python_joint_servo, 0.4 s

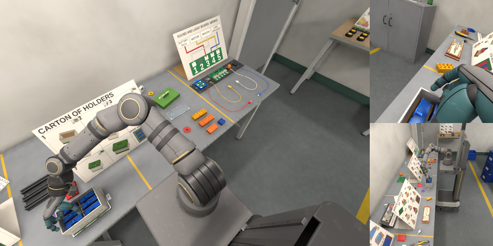R joints 1 67 59 93 -9 39 -41, 289 396 900, -49 -1 -87, -2 100 0, 43, tips 13 1 104, 12 77 105, 5 37 62. Torso joints 589. Base. Head -40 55. Camera -5 113 1550, 44 -37 -82, -64 -77 0
arm.servo_j([0.015, 1.163, 1.026, 1.615, -0.161, 0.677, -0.714])
arm.gripper.move(0.043)
arm.move_thumb(0.013, 0.001, 0.104)
arm.move_index(0.012, 0.077, 0.105)
arm.move_middle(0.005, 0.037, 0.062)
torso.move(0.589)
base.move(0.000, 0.000, 0.000)
head.move(-0.698, 0.958)

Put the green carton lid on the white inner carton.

arm.servo_j([0.103, 1.076, 1.066, 1.697, -0.135, 0.675, -0.693])
arm.gripper.move(0.032)
arm.move_thumb(0.013, 0.011, 0.104)
arm.move_index(0.013, 0.067, 0.105)
